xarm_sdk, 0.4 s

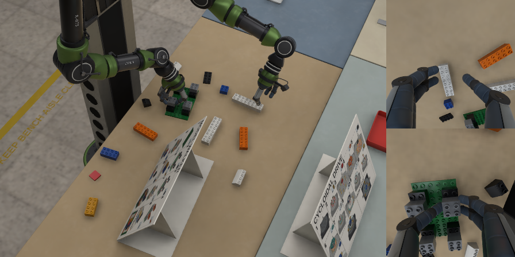R 203 15 44, -5 -2 -100, -94 -33 5, 25, tips 0 -20 144, 12 22 146, -12 22 146. L 511 193 113, 0 0 -100, -15 -99 0, 44, tips 0 31 145, 12 -30 147, -12 -30 147. Base. Camera 941 -926 1536, -32 48 -82, 81 58 2
right.set_servo_cartesian([202.9, 14.6, 43.8, 176.9, -0.4, -71.0])
right.set_gripper_position(167)
right.move_thumb(0.0, -20.0, 143.6)
right.move_index(11.5, 21.9, 146.2)
right.move_middle(-11.5, 21.9, 146.4)
left.set_servo_cartesian([510.8, 192.6, 112.7, 180.0, -0.1, -8.8])
left.set_gripper_position(298)
left.move_thumb(0.0, 31.2, 145.3)
left.move_index(11.5, -30.2, 146.5)
left.move_middle(-11.5, -30.0, 146.9)
base.move(0.0, 0.0, 0.0)

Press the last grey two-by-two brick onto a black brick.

right.set_servo_cartesian([203.1, 13.8, 34.3, 176.9, -0.5, -71.0])
right.set_gripper_position(68)
right.move_thumb(0.0, 9.0, 128.6)
right.move_index(11.5, -3.1, 135.8)
right.move_middle(-11.5, -4.2, 135.2)
left.set_servo_cartesian([511.6, 192.6, 113.0, 180.0, -0.1, -8.8])
left.set_gripper_position(299)
left.move_thumb(0.0, 30.8, 145.4)
left.move_index(11.5, -30.8, 146.5)
left.move_middle(-11.5, -30.6, 146.9)
base.move(-0.2, -0.1, 0.0)
